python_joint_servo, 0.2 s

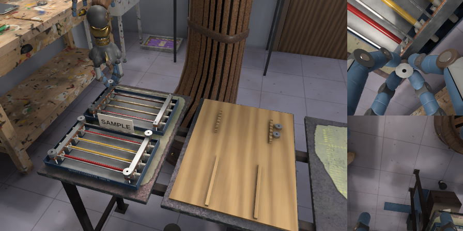R joints 84 65 -101 133 64 -100 -41, 462 -354 237, 0 0 -100, 0 100 0, 195, tips 0 -110 179, 109 0 179, 0 109 179, -109 0 179. L joints -54 88 129 93 -84 -51 163, 637 79 76, 0 0 -100, 91 42 0, 21, tips 0 20 178, 22 0 178, -1 -21 178, -19 1 178. Torso joints 489. Camera 1049 1027 730, -48 -59 -65, -77 63 -1
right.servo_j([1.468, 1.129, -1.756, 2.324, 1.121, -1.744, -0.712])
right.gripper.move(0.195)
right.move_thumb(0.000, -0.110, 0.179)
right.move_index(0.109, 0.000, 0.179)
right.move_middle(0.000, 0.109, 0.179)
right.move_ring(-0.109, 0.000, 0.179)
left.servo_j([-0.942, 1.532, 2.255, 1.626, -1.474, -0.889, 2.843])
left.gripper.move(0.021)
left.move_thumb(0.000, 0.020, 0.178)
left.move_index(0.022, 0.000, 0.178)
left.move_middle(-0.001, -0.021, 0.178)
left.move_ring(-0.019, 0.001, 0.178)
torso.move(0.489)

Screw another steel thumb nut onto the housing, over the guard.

right.servo_j([1.467, 1.129, -1.756, 2.322, 1.121, -1.744, -0.713])
left.servo_j([-0.941, 1.527, 2.257, 1.621, -1.472, -0.887, 2.845])
left.gripper.move(0.007)
left.move_thumb(0.001, 0.007, 0.171)
left.move_index(0.001, -0.001, 0.167)
left.move_middle(-0.002, -0.001, 0.167)
left.move_ring(-0.001, 0.001, 0.168)
